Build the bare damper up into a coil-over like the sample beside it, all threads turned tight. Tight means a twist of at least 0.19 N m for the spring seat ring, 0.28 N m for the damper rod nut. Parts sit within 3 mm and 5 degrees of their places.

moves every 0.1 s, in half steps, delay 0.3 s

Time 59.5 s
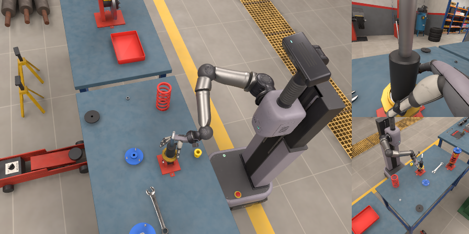C556 R517802401461571442414493550080t512490603i520588605m505589605r491534555e557747484

R504500496500454500500
R504504496500458500500
R503510496500466500500
R501514497500476500500
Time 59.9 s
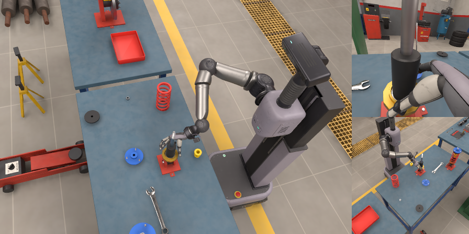C556 R518803401478572434403493525080t512490603i520588605m505589605r491534555e559746493

R501518497500486500500
R502516499
R502512499
R502508499
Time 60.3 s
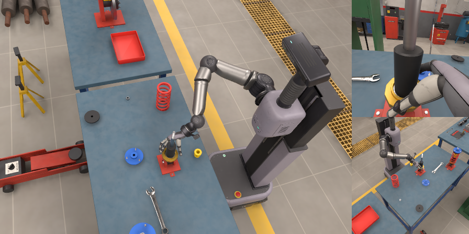C556 R518805400488572432401493510080t512490603i520588605m505589605r491534556e560746496

hold
hold
Rt500505501i500496500m500495500
Rt500506501i500495500m500494500
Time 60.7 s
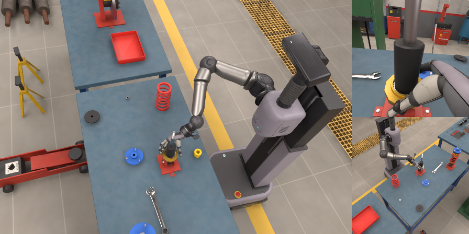C556 R518807400489572431401493508080t512490603i520588605m505589605r491534555e560748496

Ri500495500
Rt500502501i500499499m500499500
Rt500498500
Ri500501499
Ri500501499
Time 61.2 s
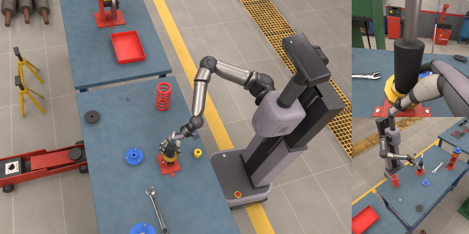C556 R518807400489572431401493508078t512493603i520582607m505586605r491533555e560747496

Rt500499500i500501499
Rt500507502i500503499m500495501
Rt501525503i499494501m500487500r500501498
Rt501541500i499485501m500479499r500500497
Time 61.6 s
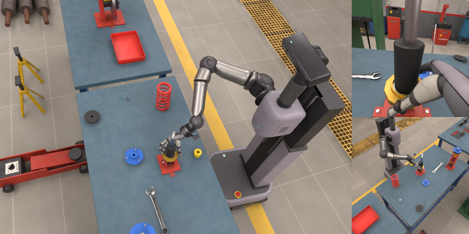C556 R518807400489572431401493508079t513492604i520581607m505586605r491533555e560748496

Rt502544497i499482501m500476498
Rt501543496m500474497r500500498
Ri498486500r500500498
Rm500474497r500500498
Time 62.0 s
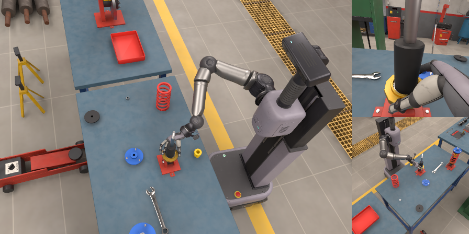C556 R518806400489572431401493508069t513499606i520577608m505585605r491534553e560748496

Rr500500498
hold
Ri498487500r500501498
hold
R502502499502502499500
R502502499502506499500i498487500r500501498
R504502498502512499500
R504502498499520498500
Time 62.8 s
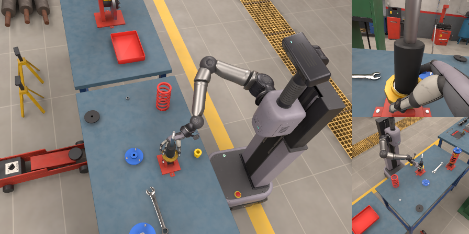C556 R518806400489572431401492508068t513499606i520576608m505585605r491535549e560748496

R504502498499526498500
R505502497500530500500
R505502497502530499500e491514473
R505502497502530499500
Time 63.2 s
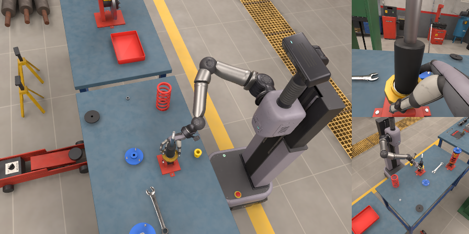C556 R518806400484572432401493515068t512499606i520576608m505585605r491536548e559748495

R505502497502530499500
R505502497500532500500t504542496i498487500r500501499
R505502497500532500500
R506502499500532500500
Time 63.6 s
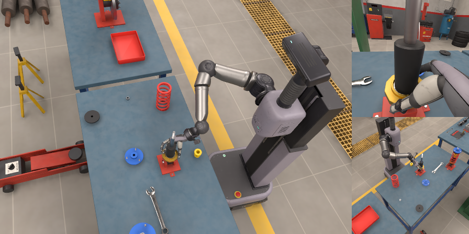C556 R518806400474572436405493531068t511499606i520575608m505585605r491536547e558749491

R504502500500528500500
R504502500502524499500
R504502500502518499500t505542496i497487500m499473497
hold
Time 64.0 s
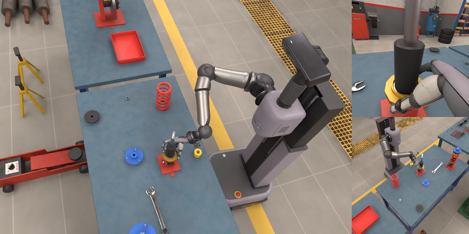C556 R519806400464572441412493546068t511499606i521575608m505585605r491537547e557750485

hold
Rt508542496i497487500
R503502501501506502500
hold
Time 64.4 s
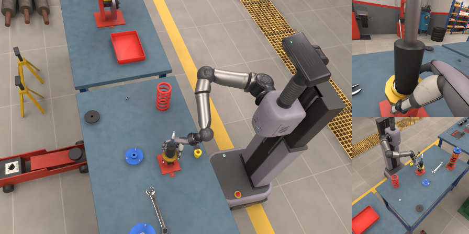C556 R519806400460572444415493552068t510499605i521575608m506585605r491537547e556751482

hold
R502498499500500500500t509543496i497488500
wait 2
Rt510543496i497488500
Rt509537498i498489500m499477498
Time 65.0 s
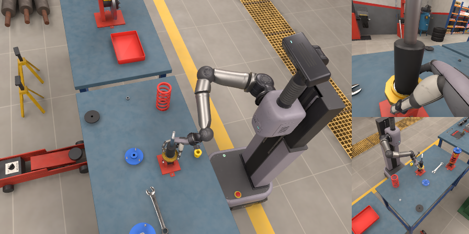C556 R519806400460572443414494551068t510499605i520575608m505584605r491537547e556751482

R502500499500506500500t504515502i499496501m500490501
R504502500500508500500t500499500i500501500m500501500
R504502500502510499500t500498500i500502500m500502500
Rt500498500m500503500
Rm500502500
hold
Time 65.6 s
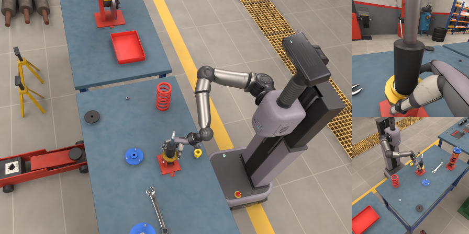C556 R518806400460572443415493552070t510497605i520575608m506585606r491537547e556751482

hold
hold
Ri498499500
hold
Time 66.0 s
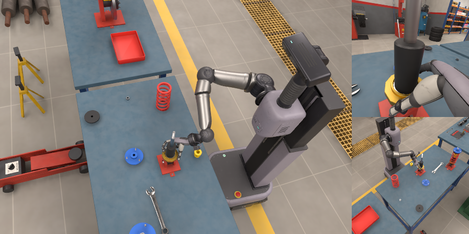C556 R519807400458572445417493555075t510495605i521577608m506588606r491537547e556751481

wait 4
Ri498499499
hold
Ri498498499
Ri498494501
Ri498491501
Ri498488502
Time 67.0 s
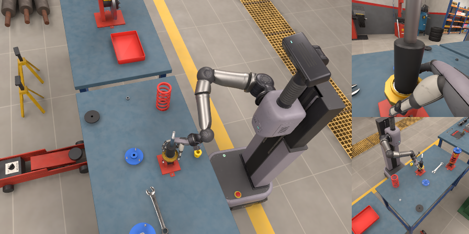C556 R519807400458572445417493555075t510495605i520578607m506588606r491537547e556751481

Ri498486501
Ri497484501
Ri498487500
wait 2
Ri498487500
Rt501502501
R505502497500498500500i497486500
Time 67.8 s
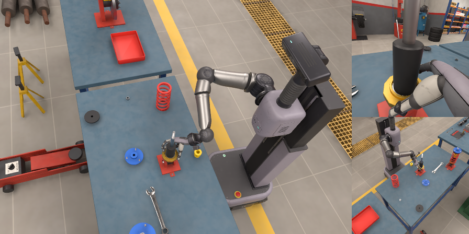C556 R518806400457572446417493555075t510493604i520575607m506588606r491537547e556751481

Rt501503501
hold
hold
Rt500504501
hold
Rt500505501i498486500
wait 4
Rt499505501
hold
hold
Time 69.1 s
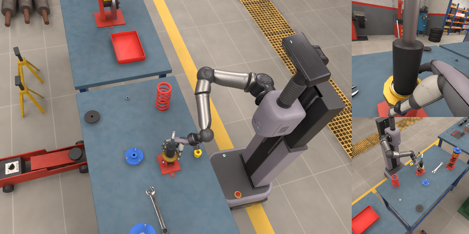C556 R518806400457572445417492555074t511494604i520575607m506588606r491537547e556751481

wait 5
Rt500506500
hold
hold
hold
Rt499504501
hold
hold
hold
R509500500
R512498505
R520494517
R529488530
R537484544
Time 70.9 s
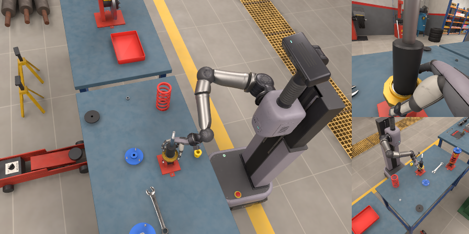C556 R518806401457572445417492555074t511495604i520575607m506588606r491537547e556751481

R539480552t499504500
R538478550t500499500i499491500
R534480546t501495500i500505501m500501500r500499502
R525486537t502492499i502519499r500499504
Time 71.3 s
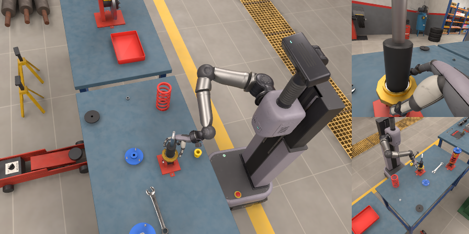C556 R522805406458572445417493555067t510498605i518567608m506588606r491537547e557749487

R518490527i502523497r500499504
R512494514t502496499i502518496r500499505
Ri501513497r500499504
Rt501498500r500499504
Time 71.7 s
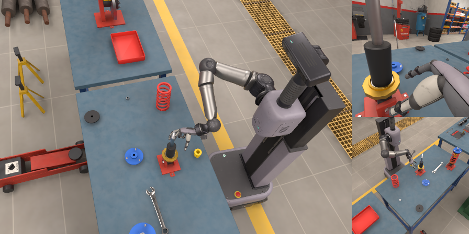C556 R528802413458572445416493554075t511493604i519573608m506589606r491536549e559747494

Ri500506498r500499503
hold
hold
hold
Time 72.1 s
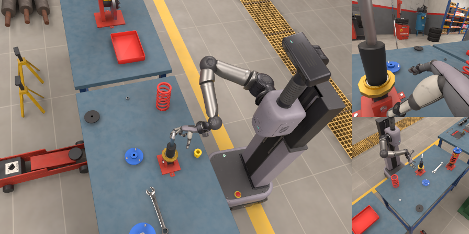C556 R528802415458572445416493554080t512490603i520586605m506589606r491534553e560747495

hold
R501498497
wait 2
R501498497
Ri499503499m499492500
Ri496503499m498469492
Ri494502499m499452473
Rm500457460
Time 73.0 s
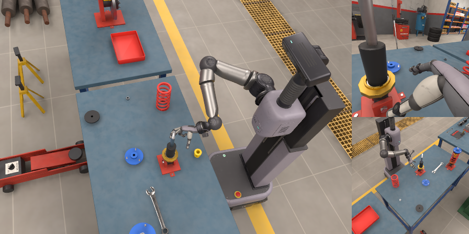C556 R528802415458572445416493554080t513490603i519587605m505588606r491534555e560747495

Ri497500500m501477465
Rm501493480
Ri499500500
hold
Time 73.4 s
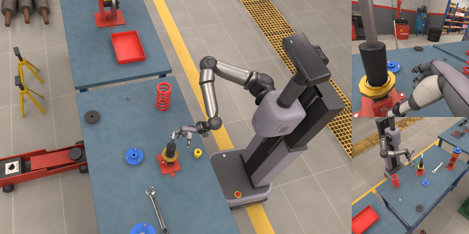C556 R528802415458572445416493554061t513490603i514589604m505538570r491534555e560747495

R502500499t500511501i499494501m500500499
R505504502498498501500t500514501i500488501
R511508504497494499500t500508501i500489501
R518516509496486500500t500505500i500494500
R524522513494480501500t500503500i500497500
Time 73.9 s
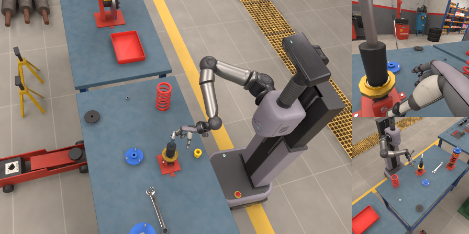C556 R528802415458572445416493554054t513495604i513585605m505537563r491534555e560747495

R531530518494472501500t500517500i500485501m500500498r500500499
R536532518492468502500t500503500i500496500m501500500r501500500e526526565
R538534519491462500500t500499500i500501500m500500501
R538532519491458500500m500500501r500500501
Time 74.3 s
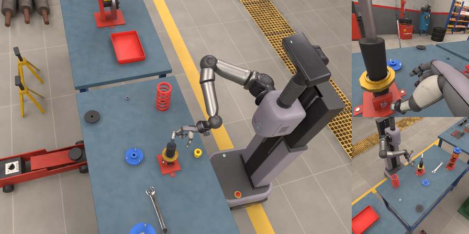C556 R531804416462571440412494548041t513503605i513576605m505537563r491534555e561749501

R535528516490456498500
R532522515492454497500
R530518512494454496500
R531514509496454497500
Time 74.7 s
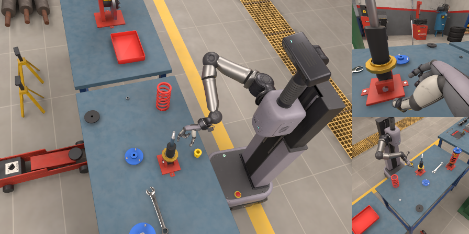C556 R537809419474568431405495531037t513506605i513574606m505537563r492534555e566752509

R532512506496456497500
R534508505496456497500
R533504504499458498500
R532502502501462497500
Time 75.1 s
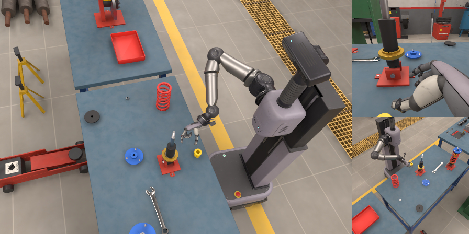C556 R543813421495565424400498505039t513504605i513575605m505537563r492534556e573753519

R529500499501468497500
R521500498501476497500
R515498499502482499500
R511500499
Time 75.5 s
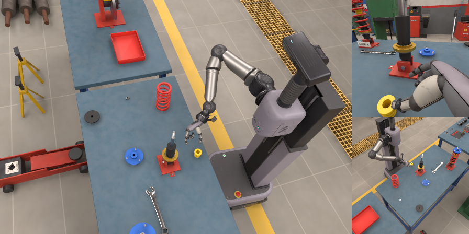C556 R549814422514564425402499481039t513504605i513575605m505537563r492534556e577752524

R505498497500494500500
R504500498
hold
hold
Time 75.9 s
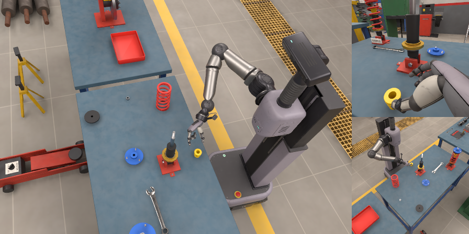C556 R552814422523564427405500469039t513504605i513575605m505537563r492534556e578751525

hold
R502504495
R504510489
R506522481
R508532476
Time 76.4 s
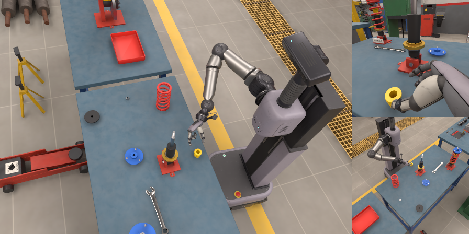C556 R552814422524564427405500468039t513504605i513575605m505537563r492534556e578751525

R512540470
R513544467
R512538470
R508530476
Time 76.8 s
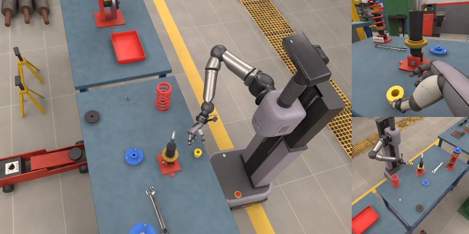C556 R553818419524564427405500468039t513504605i513575605m505537563r492534556e575755522

R505520484
R504512489
hold
hold
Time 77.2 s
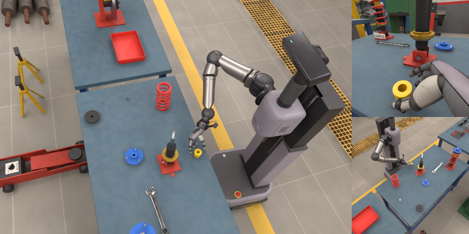C556 R555824414524564427405500468039t513504605i513575605m505537563r492534556e571760518

hold
Rt500503500i500497500
Rt500504500i500496500
Rt500504500i500496500
Rt500503500i500496500
R502500499t500503500i500496500
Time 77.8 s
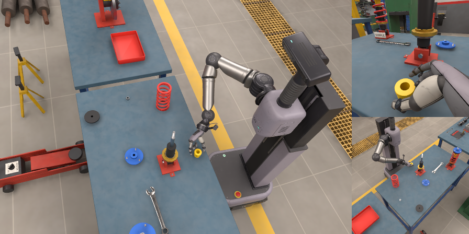C556 R555826414524564427405500468037t513505605i513574605m505537563r492534556e571760517

Rt500503500i500495500
Rt500503500i500495500
Rt500504500i500495500
Rt500504500i500495500
